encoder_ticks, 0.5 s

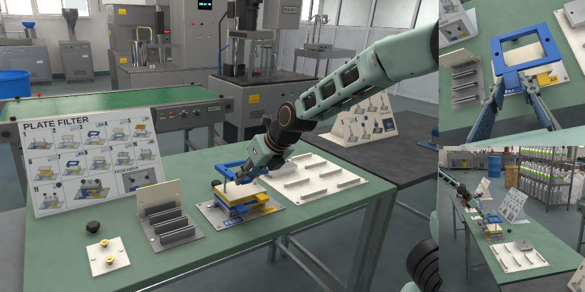R joints -55 6 -57 124 18 17 169, 548 0 152, 59 -1 -81, -8 -100 -5, 31. Torso joints 300. Base. Camera -54 510 577, 76 -52 -39, -56 -83 2
1423,2121,1396,3463,2258,2239,3974,31,300,0,0,2048

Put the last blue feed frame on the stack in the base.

1478,2150,1443,3484,2399,2203,3841,0,301,0,0,2048
